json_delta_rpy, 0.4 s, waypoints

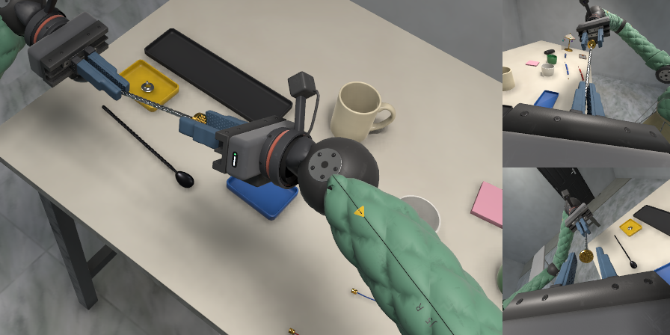R 727 -372 306, 55 76 -34, 64 -65 -42, 37. L 819 -245 256, -58 -80 -13, -81 58 0, 6. Camera 238 -400 922, 57 -5 -82, 4 -100 9

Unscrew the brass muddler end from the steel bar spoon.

{"right": {"position": {"x": 0.2, "y": -0.5, "z": -0.8}, "rotation": {"roll": 0.1, "pitch": 0.1, "yaw": 0.0}, "grip": 0.00}, "left": {"position": {"x": 0.1, "y": -0.4, "z": 0.1}, "rotation": {"roll": -0.1, "pitch": 0.1, "yaw": 0.0}, "grip": 0.00}}
